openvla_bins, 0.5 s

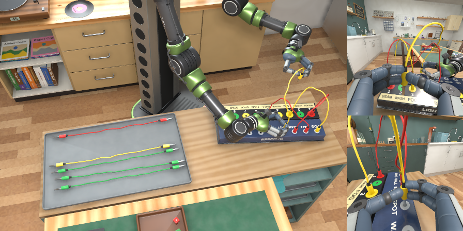R 470 44 1422, 98 16 10, -6 76 -64, 4, tips 0 -12 126, 12 8 131, -12 9 131. L 539 -167 1447, 12 85 -51, -99 12 -3, 3, tips 0 9 126, 12 -10 130, -12 -12 131. Base. Camera 1269, 0 -59 -81

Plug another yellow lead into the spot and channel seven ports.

128 131 132 128 128 128 0 128 128 128 128 128 128 128 128 128 128 128 128 128 128 128 0 128 128 128 128 128 128 128 128 128 128 128 128
